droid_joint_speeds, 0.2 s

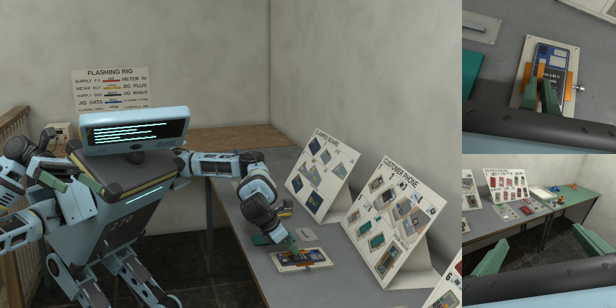R joints 57 85 49 138 -91 88 22, 377 -378 1171, 95 6 -30, 17 -92 35, 110. L joints 130 19 -97 82 -121 97 107, 668 167 833, 43 44 -79, 71 -70 0, 10. Torso joints 264. Base. Camera 1224 -974 1540, -55 79 -29, 83 56 -3

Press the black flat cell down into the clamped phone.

[0.00, 0.00, 0.00, 0.00, 0.00, 0.00, 0.00, 0.00, 0.00, 0.00, 0.00, 0.00, 0.00, 0.00, 0.00, 1.00, 0.000, 0.000, 0.000, 0.00]
